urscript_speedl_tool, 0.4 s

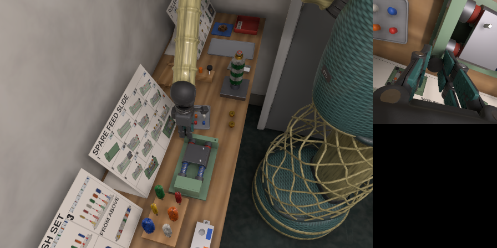R -46 935 627, 0 100 0, -19 0 -98, 23. Base. Camera 1021, -4 82 58, 100 5 0

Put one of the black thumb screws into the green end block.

speedl(in_tool([0.000, 0.002, 0.000, -0.01, 0.01, 1.96]), a=5)
rq_move(255)
set_base([0.000, 0.000, 0.000])
